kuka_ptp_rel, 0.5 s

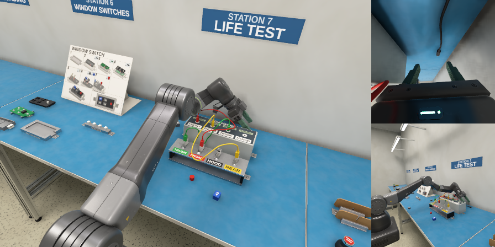R joints 0 79 26 -48 76 97, 841 -197 910, 8 -71 -70, 99 11 0, 68. Torso joints 448. Base. Camera -61 -261 1498, 75 32 -57, 42 -91 4

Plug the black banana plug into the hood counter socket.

PTP_REL {A1 2.67, A2 2.16, A3 -3.61, A4 9.81, A5 -1.67, A6 -6.23}
